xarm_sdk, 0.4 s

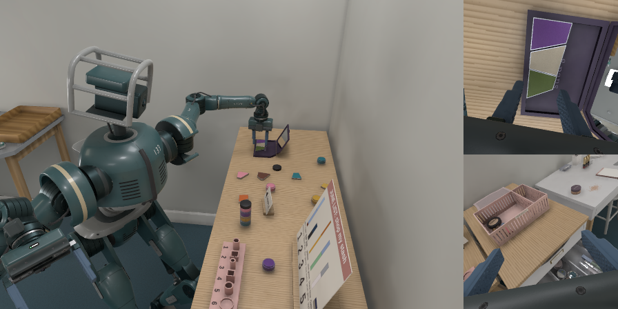R 376 -398 273, 88 -7 -46, -8 -100 0, 110. L 80 712 50, 1 1 -100, 90 43 1, 48. Base. Camera 908 -534 831, -55 67 -50, 78 63 -1
right.set_servo_cartesian([376.4, -398.2, 272.9, -179.5, -62.4, -5.3])
right.set_gripper_position(850)
left.set_servo_cartesian([79.5, 712.1, 49.9, 179.5, -0.3, 115.8])
left.set_gripper_position(371)
base.move(0.0, 0.0, 0.0)

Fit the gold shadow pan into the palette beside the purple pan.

right.set_servo_cartesian([376.4, -398.3, 272.9, -179.5, -62.4, -5.3])
left.set_servo_cartesian([103.6, 697.8, 64.5, 179.5, -0.2, 119.4])
